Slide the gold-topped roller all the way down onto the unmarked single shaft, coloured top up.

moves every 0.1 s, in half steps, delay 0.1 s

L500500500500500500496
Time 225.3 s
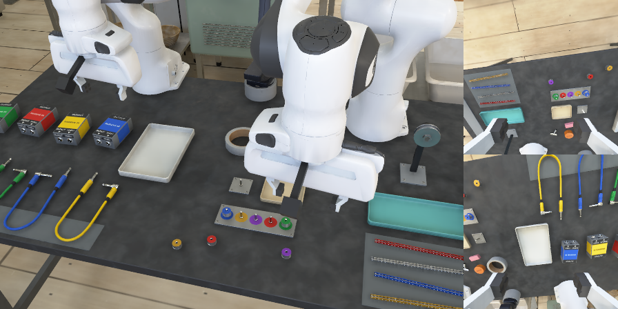C540 R428629454500600500408500540080e431528563 L527633374500600500408500540080e580534470

L487506504
L471516513503500500490
L448528522506500497500
L431536528507500496492
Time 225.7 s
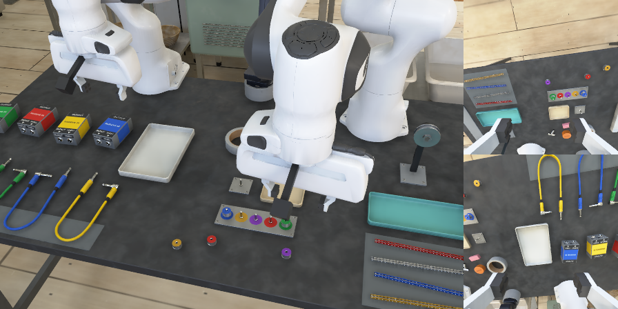C540 R428629454500600500408500540080e431528563 L523635376500600502408500540070e579534469

L420542534508500497500
L419548536508500497493
L414550537508502497500
L414550537508502497493
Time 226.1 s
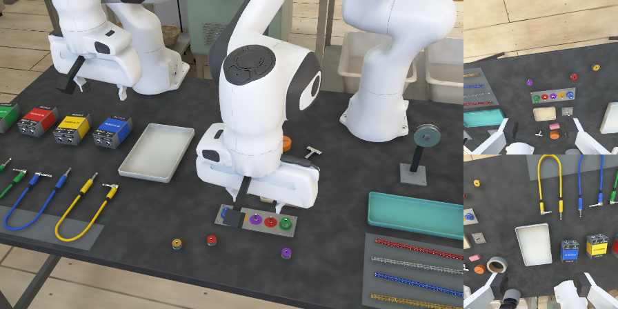C540 R428629454500600500408500540080e431528563 L505645383503600508408500540055e571539464

L416552536508500497500
L416554536508500497496
L419558536508500497500
L420560534507500498500
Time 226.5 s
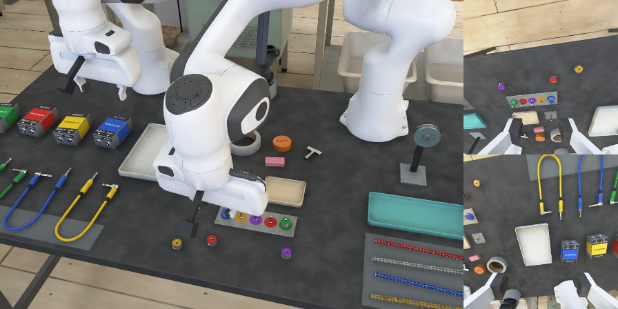C540 R428629454500600500408500540080e431528563 L487657392507599514408500540044e560547458

L424566533507500498500
L427570530508500497500
L440568525507500498500
L457562519504502499500
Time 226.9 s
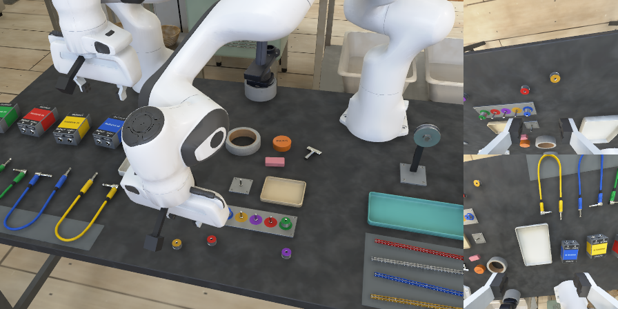C540 R428629454500600500408500540080e431528563 L470671399509597521408500540044e549559452

L472550512504500499500
L486536506
L496520501501500501500
L497510500
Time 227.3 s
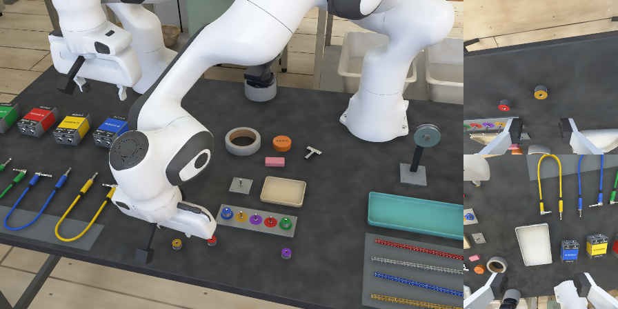C540 R428629454500600500408500540080e431528563 L465681401511597523408500540044e543569449

L501506499
L501502499
hold
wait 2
L501512499
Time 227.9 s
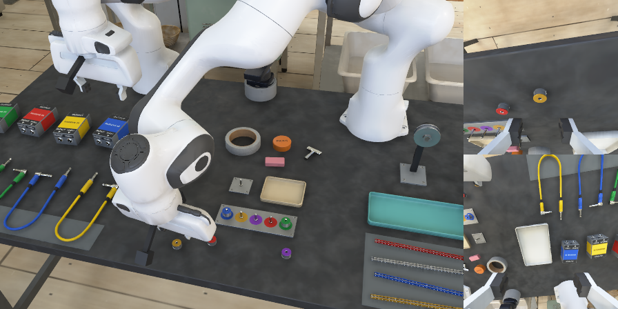C540 R428629454500600500408500540080e431528563 L465682401510597524408500540044e542570449

L500526497
L501536499
L500532500
L500526500
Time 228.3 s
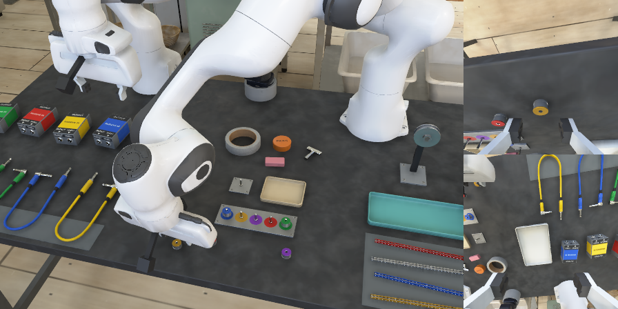C540 R428629454500600500408500540080e431528563 L465688401510597524408500540044e541573448

L500518500
L500510500
L499504499
L500502500
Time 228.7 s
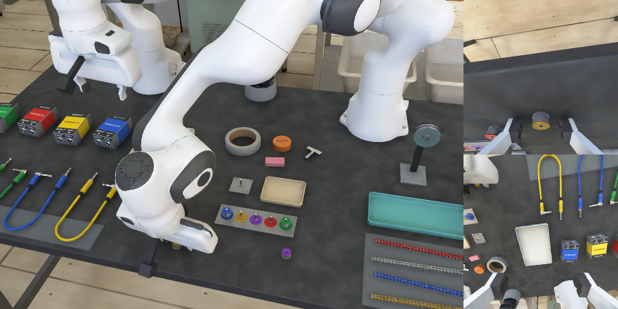C540 R428629454500600500408500540080e431528563 L465691401510597524408500540044e541575447

L500502500
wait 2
L500500500500500500460
L500500500500500500460
L500500500500500500460
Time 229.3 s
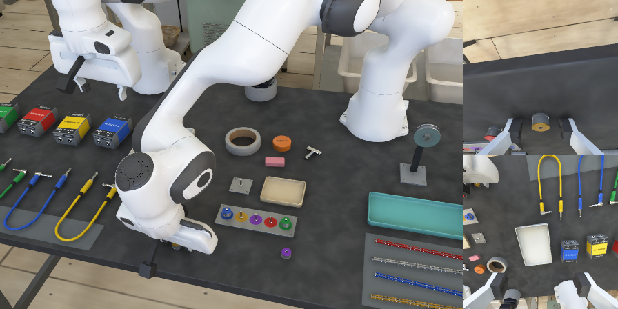C540 R428629454500600500408500540080e431528563 L465692401510597524408500540044e540576447

L500500500500500500467
hold
hold
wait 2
L503482506
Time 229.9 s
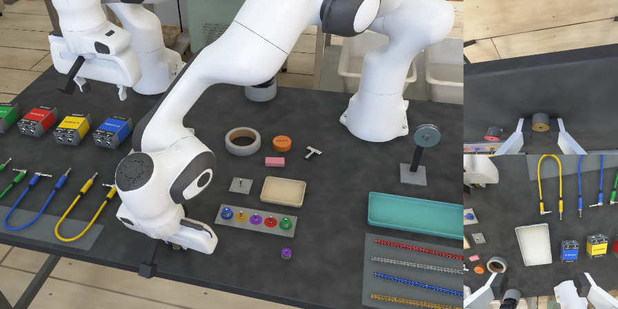C540 R428629454500600500408500540080e431528563 L465692401510597524408500540019e540576447

L509462511
L520448525
L536450543
L546456559
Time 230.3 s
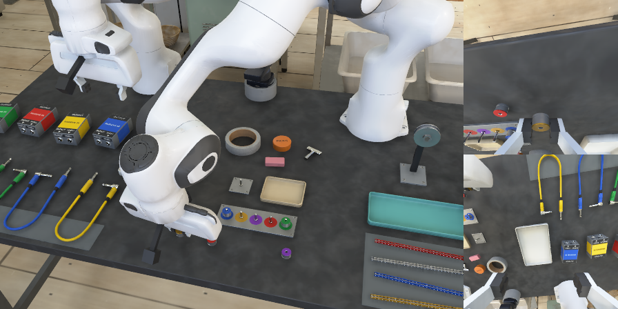C540 R428629454500600500408500540080e431528563 L468684405510597523408500540019e543568449

L554466565
L558476570
L558484572
L558492572
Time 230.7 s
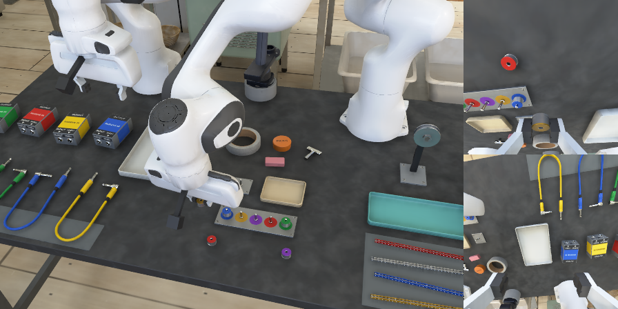C540 R428629454500600500408500540080e431528563 L480677419510597523408500540019e551553457

L558500572
L559506571
L558514570
L548522560
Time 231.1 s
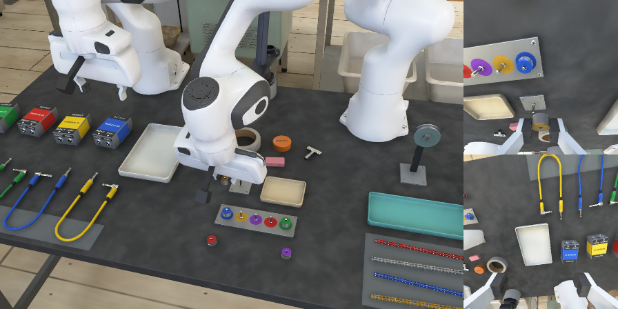C540 R428629454500600500408500540080e431528563 L493677435510597523408500540019e558544465

L535526545
L522524526
L510520513
L504514507
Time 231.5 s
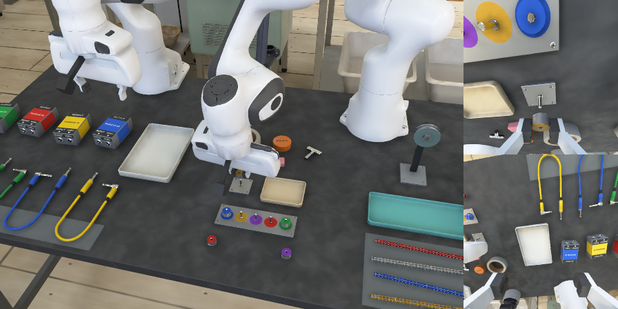C540 R428629454500600500408500540080e431528563 L501682444510597524408500540019e560542468

L501508501
hold
hold
hold
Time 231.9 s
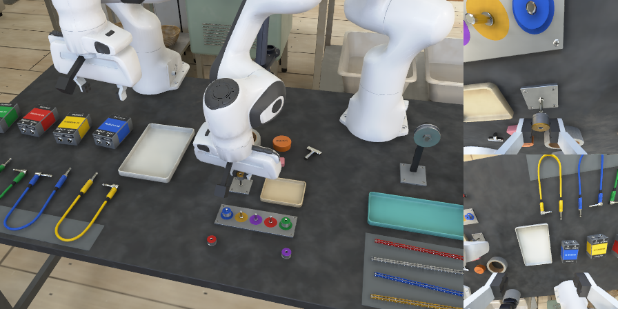C540 R428629454500600500408500540080e431528563 L501684444510597524408500540019e559543467

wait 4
L500502500
L499506501
L500508503
L500506500
L500504500
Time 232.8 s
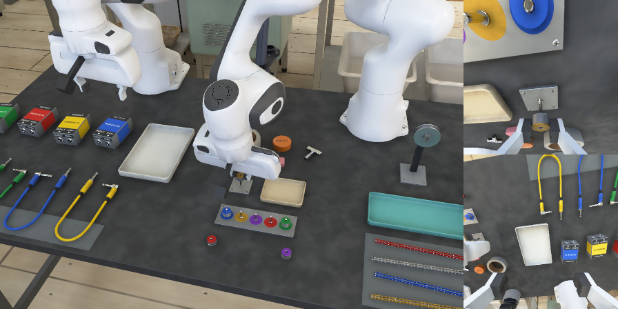C540 R428629454500600500408500540080e431528563 L501685444510597524408500540019e558543467

L500504500
L500504500
L500506500
L500508500
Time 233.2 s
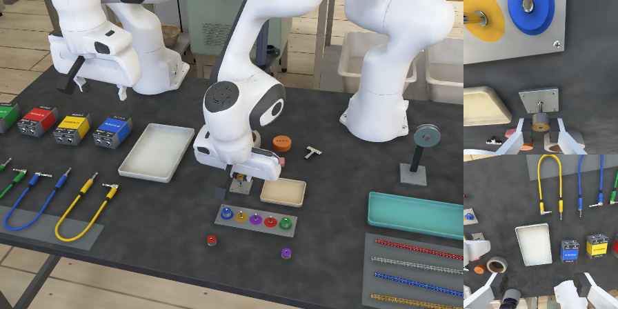C540 R428629454500600500408500540080e431528563 L501686444510597524408500540019e558544466

L500510500
L500510500
L500510500
L500510500
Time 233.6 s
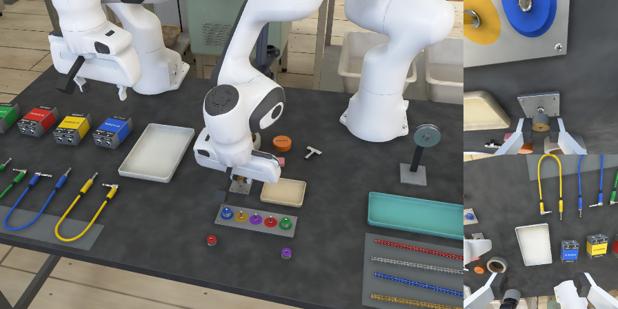C540 R428629454500600500408500540080e431528563 L501688444510597524408500540019e556545465

L500508500
L500506500
L500504500
L500504500
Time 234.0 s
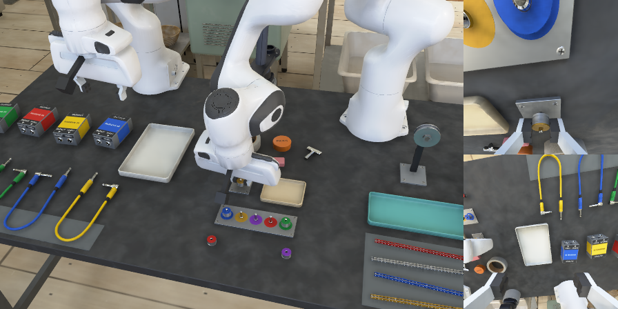C540 R428629454500600500408500540080e431528563 L501690444510597524408500540019e556546464

hold
hold
L500500500
hold
hold
hold
L500500500500500500525
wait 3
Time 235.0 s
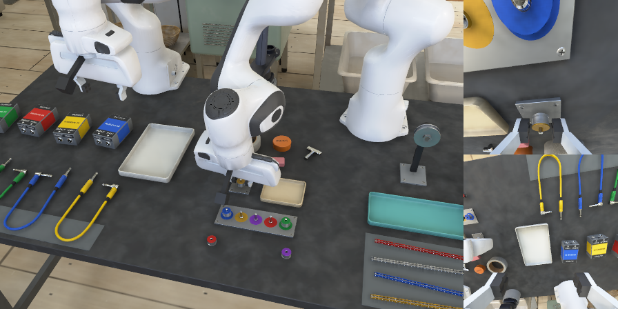C540 R428629454500600500408500540080e431528563 L501690444510597524408500540033e555546464

hold
hold
L500496500
L500484500
L500468500
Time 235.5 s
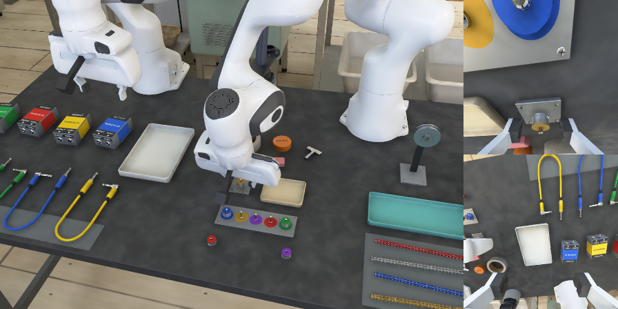C540 R428629454500600500408500540080e431528563 L501689444510597524408500540044e556546464

L500446500
L500430500
L500428500
L500442500
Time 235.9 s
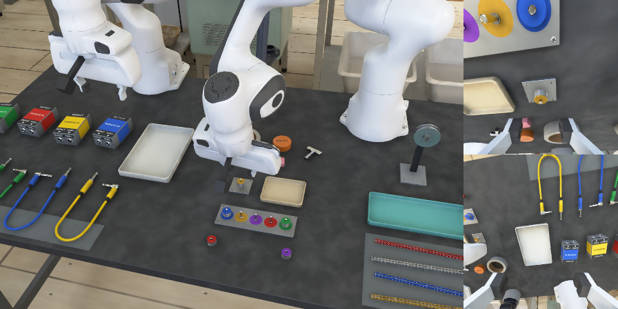C540 R428629454500600500408500540080e431528563 L501678444510597523408500540044e562540470

L500460500
L500478500
L500490500
hold
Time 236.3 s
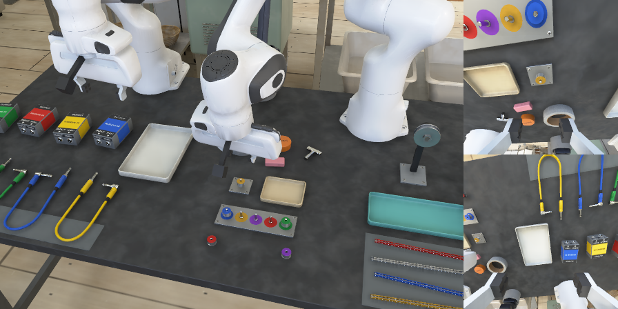C540 R428629454500600500408500540080e431528563 L501669444510597523408500540044e567536476

hold
hold
hold
hold
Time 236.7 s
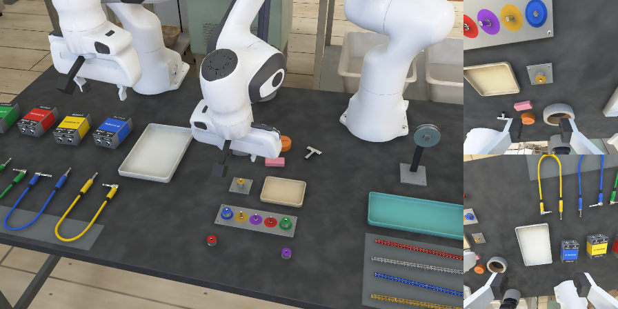C540 R428629454500600500408500540080e431528563 L501669444510597524408500540044e567536476

hold
hold
hold
hold
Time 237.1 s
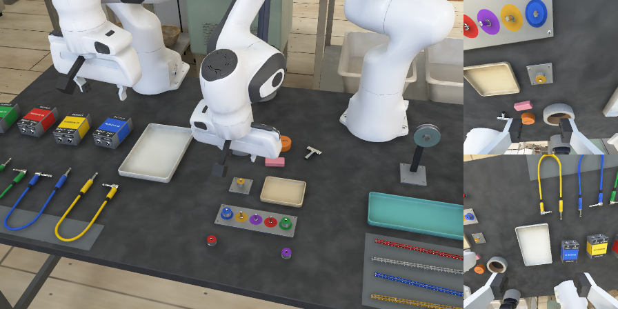C540 R428629454500600500408500540080e431528563 L501669444510597524408500540044e567536476

done
